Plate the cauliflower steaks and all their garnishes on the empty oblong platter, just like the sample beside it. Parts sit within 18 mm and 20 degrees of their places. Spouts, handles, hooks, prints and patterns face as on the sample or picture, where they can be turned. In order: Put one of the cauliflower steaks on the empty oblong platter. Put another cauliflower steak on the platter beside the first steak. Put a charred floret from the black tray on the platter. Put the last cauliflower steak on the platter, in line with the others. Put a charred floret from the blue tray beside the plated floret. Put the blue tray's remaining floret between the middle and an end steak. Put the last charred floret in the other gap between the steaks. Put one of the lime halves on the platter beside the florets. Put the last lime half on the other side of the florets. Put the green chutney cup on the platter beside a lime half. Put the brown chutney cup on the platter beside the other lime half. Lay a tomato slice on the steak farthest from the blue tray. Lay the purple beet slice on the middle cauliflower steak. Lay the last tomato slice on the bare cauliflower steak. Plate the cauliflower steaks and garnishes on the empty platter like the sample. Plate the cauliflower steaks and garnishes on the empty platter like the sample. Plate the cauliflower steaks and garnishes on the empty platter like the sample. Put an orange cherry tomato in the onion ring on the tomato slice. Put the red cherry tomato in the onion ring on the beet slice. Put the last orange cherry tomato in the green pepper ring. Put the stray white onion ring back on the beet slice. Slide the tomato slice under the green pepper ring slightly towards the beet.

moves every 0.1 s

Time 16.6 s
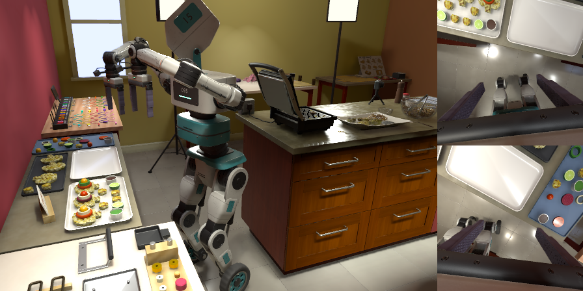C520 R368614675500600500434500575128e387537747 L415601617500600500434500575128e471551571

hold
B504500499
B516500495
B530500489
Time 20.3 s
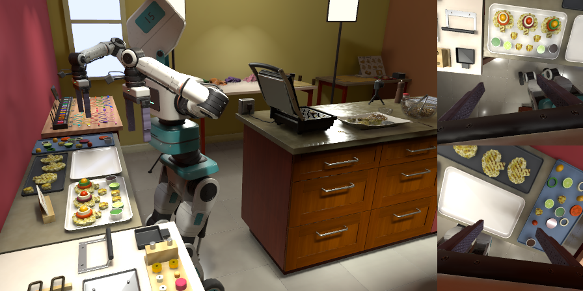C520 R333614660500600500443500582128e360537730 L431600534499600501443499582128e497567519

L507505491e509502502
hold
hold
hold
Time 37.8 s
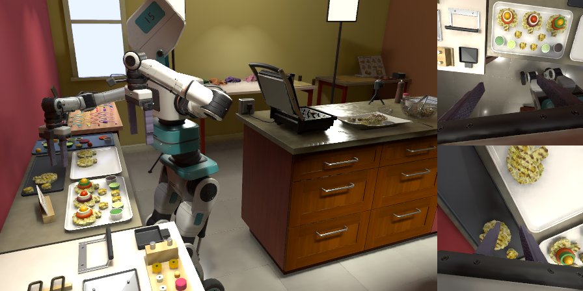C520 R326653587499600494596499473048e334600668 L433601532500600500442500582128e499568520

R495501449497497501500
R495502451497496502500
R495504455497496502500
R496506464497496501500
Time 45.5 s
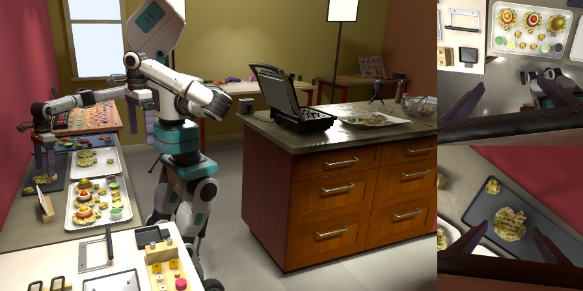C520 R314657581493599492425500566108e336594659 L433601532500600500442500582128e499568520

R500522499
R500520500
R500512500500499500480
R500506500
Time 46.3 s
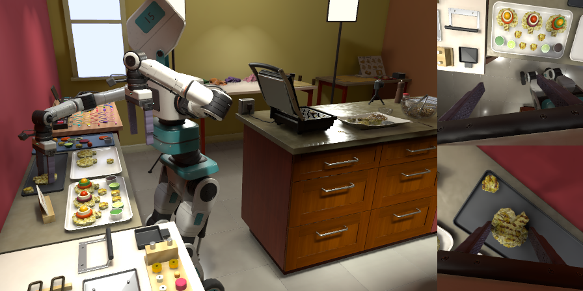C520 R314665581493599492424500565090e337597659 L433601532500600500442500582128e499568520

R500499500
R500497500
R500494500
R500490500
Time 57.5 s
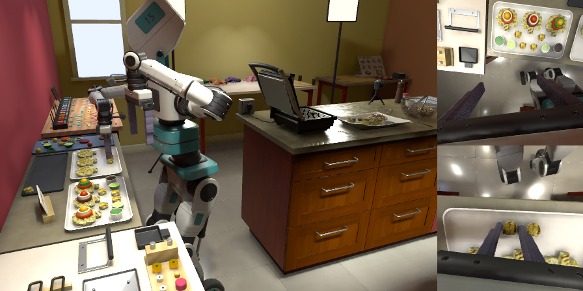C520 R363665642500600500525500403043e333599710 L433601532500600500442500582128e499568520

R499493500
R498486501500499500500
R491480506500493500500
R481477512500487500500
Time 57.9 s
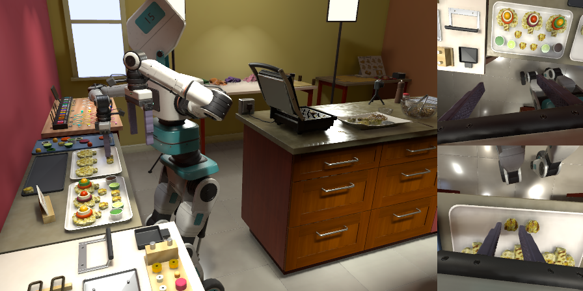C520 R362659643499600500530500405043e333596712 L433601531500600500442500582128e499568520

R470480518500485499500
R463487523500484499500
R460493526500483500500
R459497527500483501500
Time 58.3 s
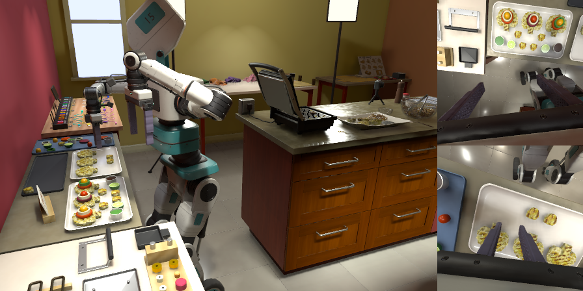C520 R348653651500600500549500413043e338591727 L433601532500600500442500582128e499568520

R458499527500484501500
R458500527501484500500
R458500526501483500500
R458500526500483501500
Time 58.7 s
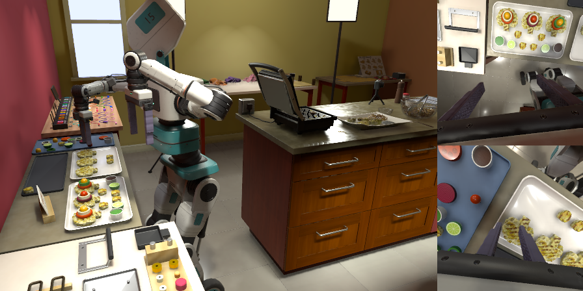C520 R327652664501600500571499430043e344589737 L433601532500600500442500582128e499568520

R458500527500483501500
R458500527500483501500e504495505
R458500526500484501500
R458500526500484501500
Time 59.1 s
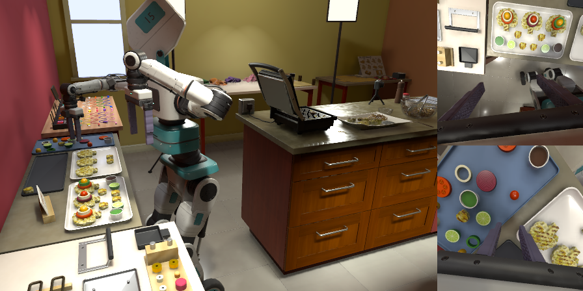C520 R308652675500600499586499450043e347588740 L433601532500600500442500582128e499568520

R458501526501483501500
R459501526501483501500
R461502524500483501500
R464504522500483501500
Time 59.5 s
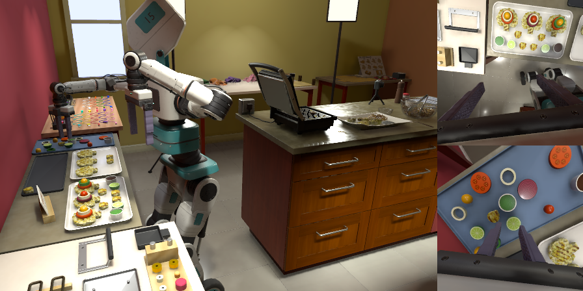C520 R292653685500600500595500470043e345589738 L433601532500600500442500582128e499568520

R472507517500484501500
R481509511501485501500
R491506505501490501500
hold
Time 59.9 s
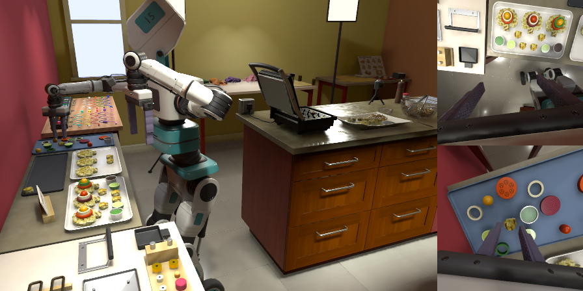C520 R281656692500600500600500492043e343590735 L433601532500600500442500582128e499568520

hold
hold
hold
R500514500
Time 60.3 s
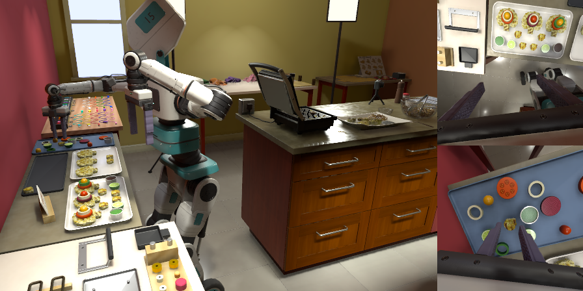C520 R281656692500600500600500494043e343590735 L433601532500600500442500582128e499568520

R500526501
R500523501 L500500500
R500513500500500500489
R500505499
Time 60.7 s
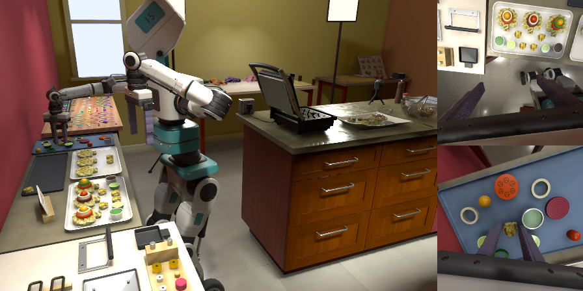C520 R281665692500600500600500494043e343592735 L433601532500600500443500582128e499568520

R500502500
hold
hold
hold
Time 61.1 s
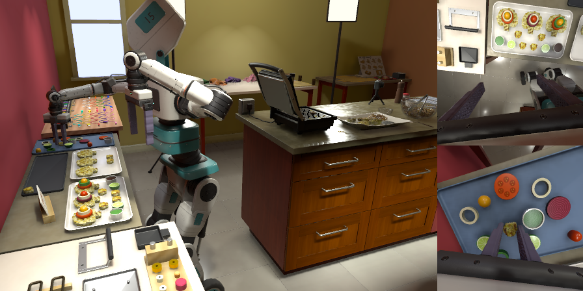C520 R281665692500600500600500494033e343592734 L433601532500600500442500582128e499568520

R500499500
R500494500
R501486499
R504477497500499500500
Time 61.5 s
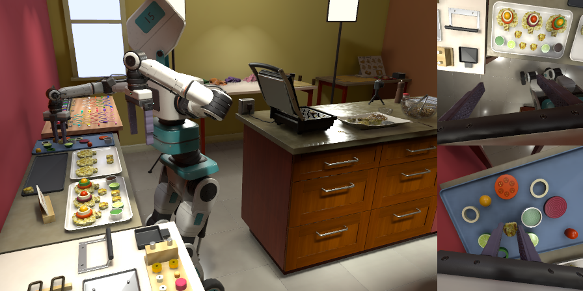C520 R282661692500600500600500494033e343591735 L433601532500600500442500582128e499568520

R510472493500497500500
R523476483500490500500
R534483475500482499500
R539490471500476499500
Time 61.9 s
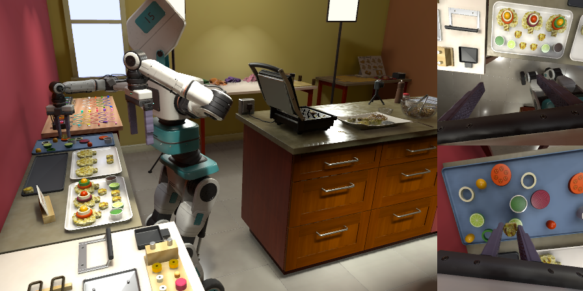C520 R293651684500600500599500514033e345589737 L433601532500600500442500582128e499568520

R541495470500472499500e502495504
R542499470500471499500
R542499470499470499500
R542500470499470499500
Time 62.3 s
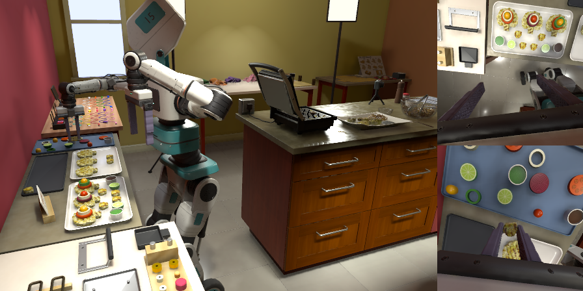C520 R309651672499600500586500551033e345588738 L433601532500600500442500582128e499568520

R541501470500471499500
R541501469500471499500
R541500469500470499500
R542501470500470499500
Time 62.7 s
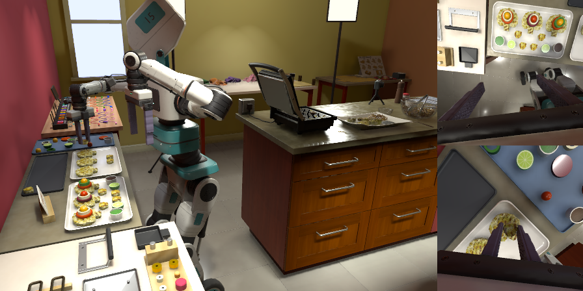C520 R330651658499600500550500587033e342589733 L433601532500600500442500582128e499568520

R541502471500471499500
R538505472500471499500e486503476
R535509475499472499500e488502475
R525512481499477499500
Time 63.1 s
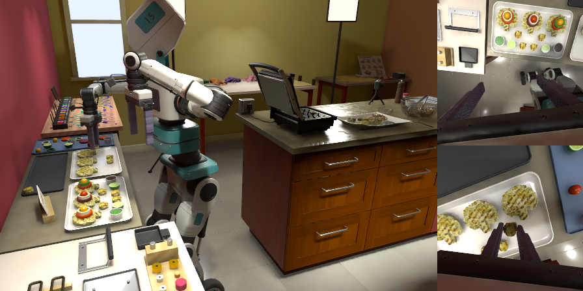C520 R347654646500600500509500600033e336591722 L433602531500600500442500582128e499568520

R515514489500484500500
R507509495500492500500
R502503499
hold
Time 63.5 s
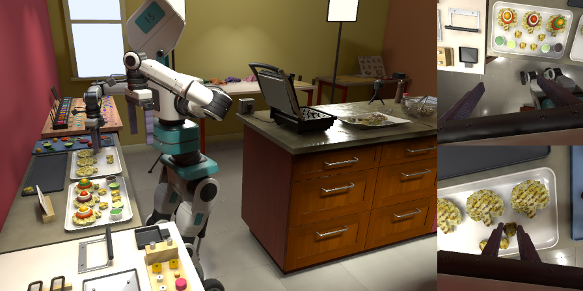C520 R349657644500600500498500600033e334593718 L433601532500600500442500582128e499568520

hold
R500511500
R500522500
R500519500
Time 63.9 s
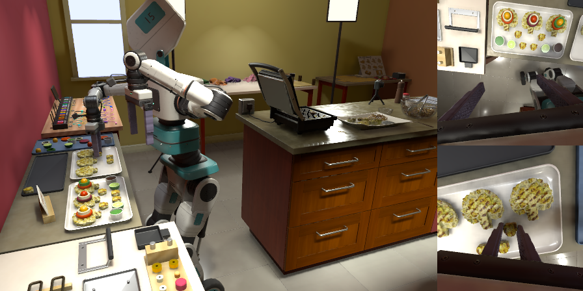C520 R349663645500600500498500600033e335595718 L433601532500600500443500582128e499568520

R500511500500499500509
hold
R500501500
hold
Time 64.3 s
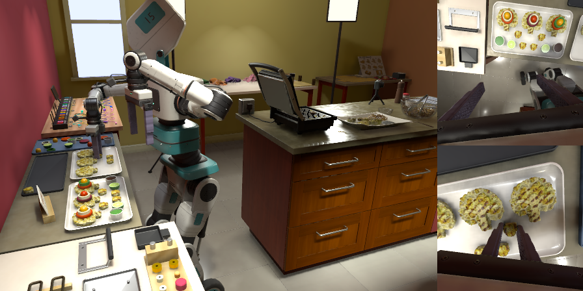C520 R349665644500600500497500600041e335596718 L433601532500600500442500582128e499568520

hold
hold
R500499500
R499493500
R498486497
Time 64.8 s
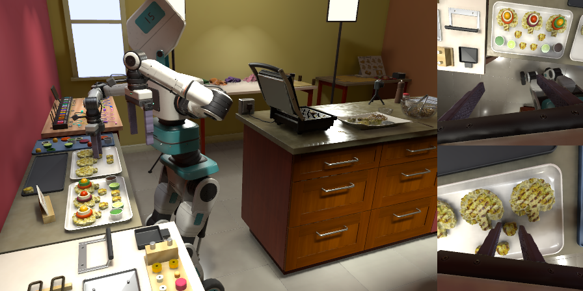C520 R349662644500600500497500600042e335595718 L433601532500600500442500582128e499568520

R495480489500497501500
R491477479500493503506
R486481467500491504500
R481487458499491504500
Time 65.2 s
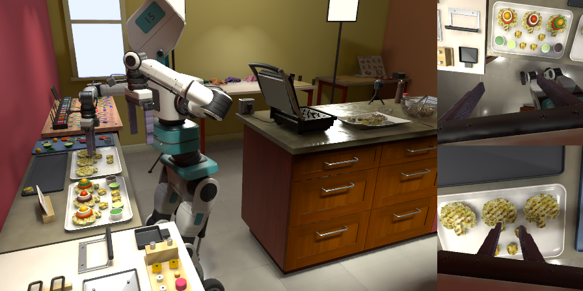C520 R344654633496600500487500599044e332593709 L433601532500600500442500582128e499568520

R479493455499491504500
R479497455499491505500
R479500454499491505500
R479501454498491504500
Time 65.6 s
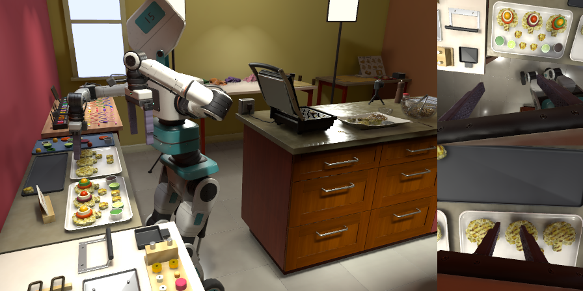C520 R335653612490599498473500596048e329592690 L433601532500600500442500582128e499568520

R479500454498491504500
R478500454498490505500
R478500453498490505500
R479500454498491505500
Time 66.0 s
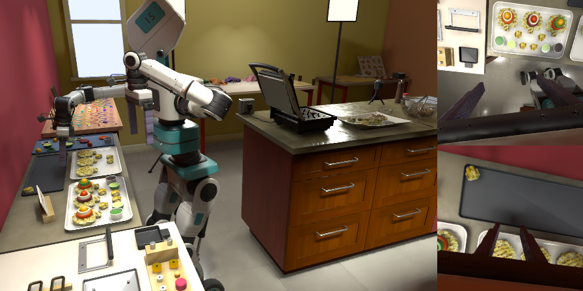C520 R326652592485599494460499592048e331591673 L433601532500600500442500582128e499568520

R479501454497491504500
R478501454497491504500
R478500453497491505500
R478500454497491505500
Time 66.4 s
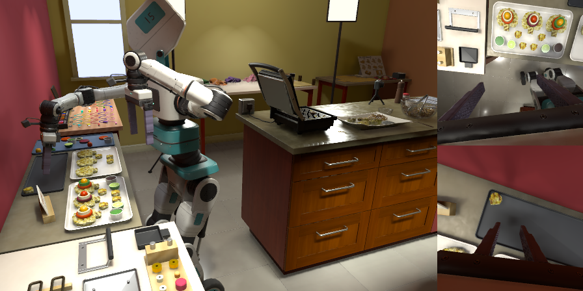C520 R318653571481597489448500585048e337590656 L433601532500600500442500582128e499568520

R479502456496491504500
R481504460496491504500
R485507469497491505500
R489508479497491505500
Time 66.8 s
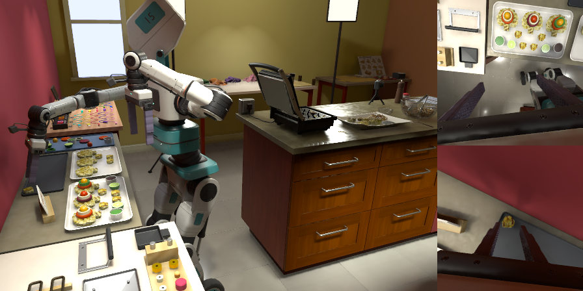C520 R311654557478596483438500578048e347590641 L433601531500600500442500582128e499568520

R493506489
R497502497499498501500
hold
hold
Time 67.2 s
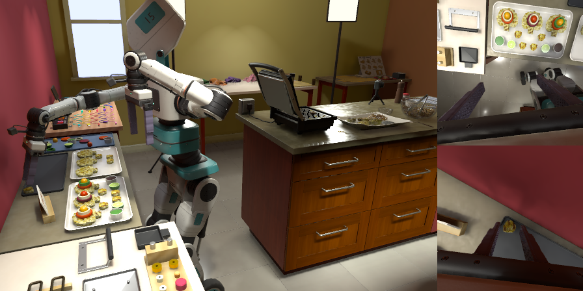C520 R310655554477595480434500575048e349591639 L433601532500600500442500582128e499568520

R499511500
R499521500
R500520499499500500500
R500512500499500500484
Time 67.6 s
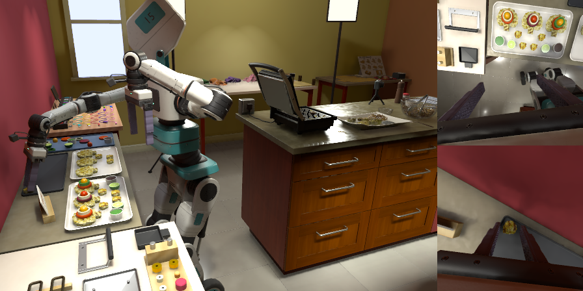C520 R310663554477595479434500575048e349594639 L433601531500600500442500582128e499568520

R500505500
hold
hold
hold
